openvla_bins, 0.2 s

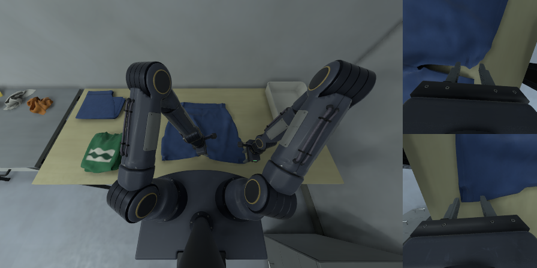R 258 134 792, -13 46 88, 5 -88 47, 49. L 26 99 812, 30 43 85, 11 87 -48, 44. Base. Head 0 62. Camera 814, 0 -47 -88

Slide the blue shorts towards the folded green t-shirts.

127 124 123 126 138 143 124 122 116 126 129 117 107 113 128 128 128 128 128
